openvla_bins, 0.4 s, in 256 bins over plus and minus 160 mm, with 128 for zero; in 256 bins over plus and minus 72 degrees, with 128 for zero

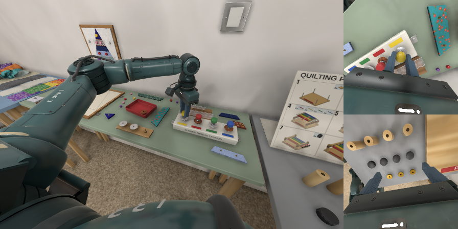R 544 195 179, 0 77 64, 94 22 -27, 110. L 58 -10 523, 0 77 63, -44 -57 69, 26. Base. Head 21 40. Camera 406, 0 -77 -64

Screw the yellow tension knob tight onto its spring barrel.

128 128 128 128 128 128 255 128 128 128 128 88 95 95 128 128 128 128 128
